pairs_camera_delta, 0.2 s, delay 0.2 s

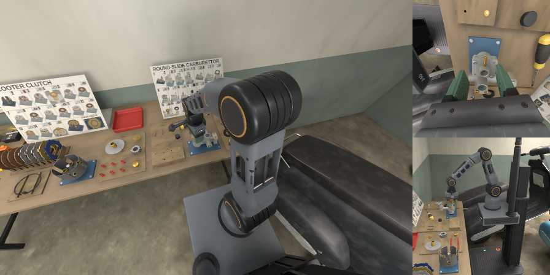R -49 -10 682, 0 60 80, -50 -69 52, 54. Base. Head -17 54. Camera 650, 0 -59 -80

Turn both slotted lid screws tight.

position x=+3 y=+2 z=+16 rotation rx=+0.0 ry=+8.9 rz=+11.3
